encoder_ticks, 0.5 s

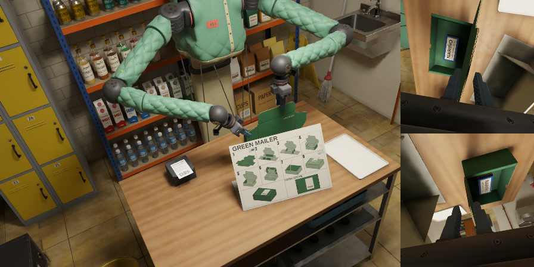R joints 67 54 -87 108 101 -50 -46, 702 -142 997, -2 63 -78, -100 1 4, 24. L joints 68 33 -74 110 75 -99 -18, 702 44 1090, -2 0 -100, 100 -1 -2, 24. Torso joints 853. Base. Camera 1893 -669 2058, -76 19 -62, 35 92 -15
2812,2658,1055,3280,3193,1481,1527,24,2826,2426,1201,3295,2897,921,1842,24,853,0,0,2048

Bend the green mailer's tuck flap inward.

2803,2640,1035,3281,3153,1516,1548,0,2802,2425,1187,3285,2870,942,1835,0,854,0,0,2048
